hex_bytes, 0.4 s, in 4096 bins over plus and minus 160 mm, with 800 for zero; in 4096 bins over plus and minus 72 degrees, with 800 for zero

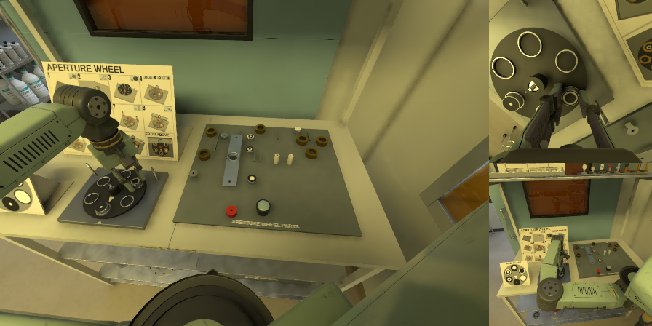R -322 459 354, -1 100 0, 66 0 75, 28. Base. Camera 1309, 0 74 67, 100 0 0

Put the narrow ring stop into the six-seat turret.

800800800800800800AA8800800800
